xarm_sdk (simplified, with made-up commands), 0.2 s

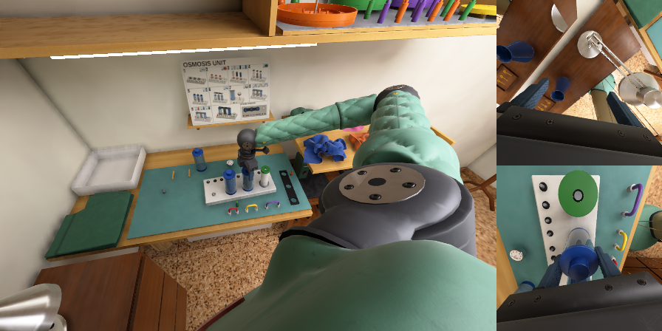R 555 -458 153, 0 0 -100, -96 27 0, 58. L 470 495 514, 0 0 -100, 0 -100 0, 110. Base. Head -43 46. Camera 117 -54 836, 50 -47 -73, -68 -73 0
right.set_servo_cartesian([555.1, -458.1, 152.7, -180.0, 0.1, -105.7])
right.set_gripper_position(451)
left.set_servo_cartesian([470.4, 494.6, 513.7, 179.8, 0.2, 0.2])
left.set_gripper_position(850)
base.move(0.0, 0.0, 0.0)
head.move(-42.8, 46.3)

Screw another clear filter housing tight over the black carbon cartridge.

right.set_servo_cartesian([554.7, -458.0, 152.5, -180.1, 0.1, -107.2])
right.set_gripper_position(536)
left.set_servo_cartesian([470.3, 494.8, 513.7, 179.8, 0.2, 0.2])
head.move(-42.7, 46.3)
